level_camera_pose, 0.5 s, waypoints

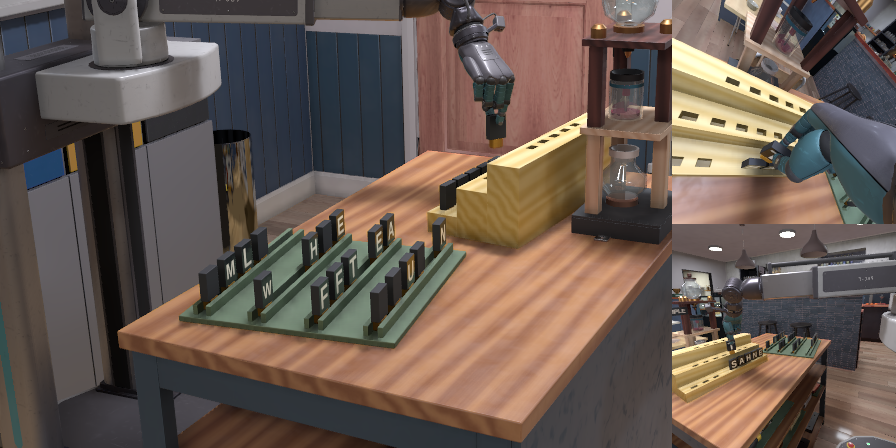R 268 503 1997, -3 100 2, 46 3 -89, 0, tips 15 38 122, 16 61 122, 7 32 70, -8 28 64, -17 31 57. Camera 664, -2 33 94, 100 5 0
R567626749497600502546503411000t500500500i500500500m500500500r500500500l500500500

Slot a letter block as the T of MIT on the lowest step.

R579630767499600502581502441000t502514495i502486496r500500498l501500501
